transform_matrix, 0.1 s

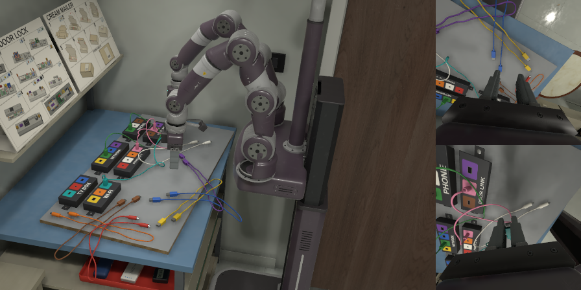R 437 -239 149, -3 10 -99, -92 -39 -1, 15. L 334 203 202, 2 1 -100, -23 97 1, 36. Base. Camera -18 1512 1074, 14 -85 -51, -98 -19 6
right matrix: 0.389 -0.921 -0.031 0.437 -0.915 -0.390 0.101 -0.239 -0.105 -0.011 -0.994 0.149; gripper: 0.015
left matrix: -0.972 -0.232 0.024 0.334 -0.231 0.973 0.015 0.203 -0.027 0.009 -1.000 0.202; gripper: 0.036
base: 0.000 0.000 0.000

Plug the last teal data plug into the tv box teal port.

right matrix: 0.294 -0.954 -0.054 0.418 -0.931 -0.299 0.212 -0.201 -0.218 -0.012 -0.976 0.146; gripper: 0.010
left matrix: -0.943 -0.315 -0.108 0.336 -0.314 0.949 -0.029 0.167 0.112 0.006 -0.994 0.201
